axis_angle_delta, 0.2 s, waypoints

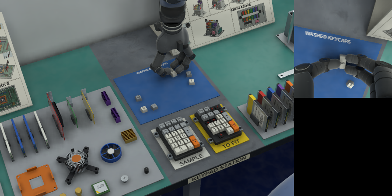R 887 30 863, 0 0 -100, 26 -97 0, 10, tips 0 -17 159, 15 15 160, -15 15 160. Camera -237 438 1964, 67 -19 -72, -31 -95 -3

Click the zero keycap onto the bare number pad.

position: -0.8 -0.1 2.6; rotation: -0.19 -0.24 0.95 0.5; gripper: 0.0; thumb: 0.0 0.3 -0.2; index: 0.0 -0.3 -0.1; middle: 0.0 -0.3 -0.1
